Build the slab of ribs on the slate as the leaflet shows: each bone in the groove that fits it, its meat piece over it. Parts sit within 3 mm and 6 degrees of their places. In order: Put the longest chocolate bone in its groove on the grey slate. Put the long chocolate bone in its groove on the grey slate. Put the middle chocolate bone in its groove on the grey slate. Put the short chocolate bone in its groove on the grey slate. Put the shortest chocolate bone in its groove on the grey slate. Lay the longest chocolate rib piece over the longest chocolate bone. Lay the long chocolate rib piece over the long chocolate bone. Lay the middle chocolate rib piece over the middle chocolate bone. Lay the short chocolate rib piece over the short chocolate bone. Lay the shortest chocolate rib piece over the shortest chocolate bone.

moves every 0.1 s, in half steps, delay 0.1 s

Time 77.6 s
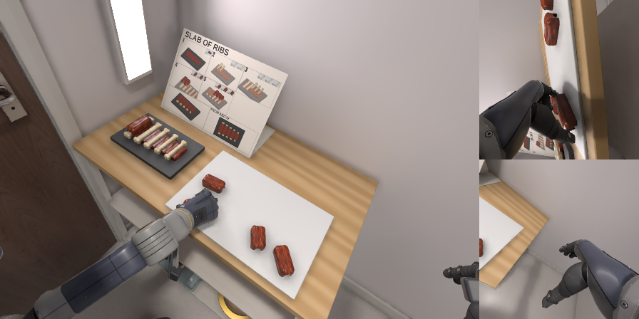C549 R596603271500600500556501583096t515488623i521606624m504606625r487607622l472604602e571604194 L492661344478564574404500472061t515506624i515404626m506457574r490459566l479461560e418648258

Li500495498
hold
Lt500494500i500494498
Lt500493500
L498500499t500494500
Lt500494500i500496499
Lt499493500
Lt500495501i500502501
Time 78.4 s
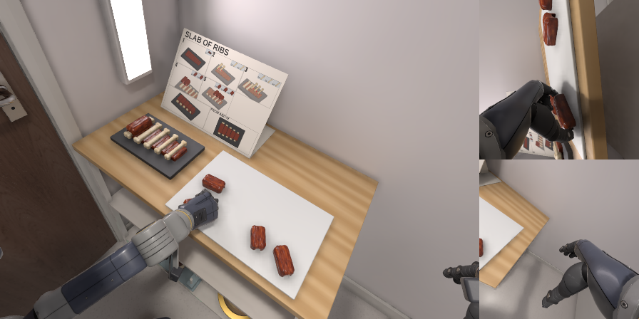C549 R596603271500600500556501583096t515488623i521606624m504606625r487607622l472604602e571604194 L492662344478564573404500471055t515498624i515400626m506456574r490459566l479461560e418648257

Lt500489501i500511503m500500497r500500498l500499498
Lt501482500i501519503r500500497l500500497
Lt501480499i501518503m500500497r500500497
Lt501479498i501518502m500500497r500500497l501500497
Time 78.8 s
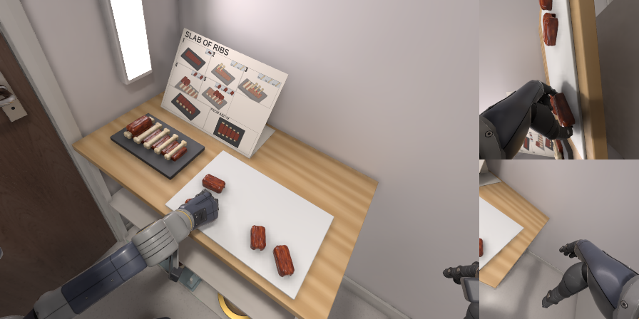C549 R596603271500600500556501583096t515488623i521606624m504606625r487607622l472604602e571604194 L492662344478564573404500471049t515494625i515404626m506456572r490459564l479461557e418648257

Lm500500497r500500497
Lm500500497r500500497l501499498
Lm500500497r500500497l500500498
L497498501
